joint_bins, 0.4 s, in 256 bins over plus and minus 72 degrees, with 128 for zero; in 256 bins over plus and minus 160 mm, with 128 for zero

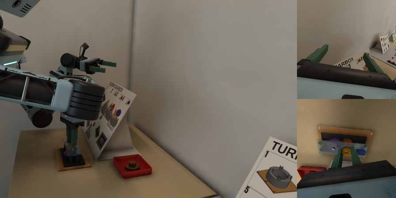R joints 104 6 -95 106 -103 87 75, 356 49 66, 0 0 -100, -45 89 0, 25. L joints 47 18 18 134 59 -75 158, 516 264 348, 84 -53 -6, -54 -82 -18, 110. Torso joints 414. Base. Camera 367 -894 428, 29 94 -19, 96 -28 7

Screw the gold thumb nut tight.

128 128 128 128 128 128 128 83 128 128 128 128 128 128 128 255 128 128 128 128
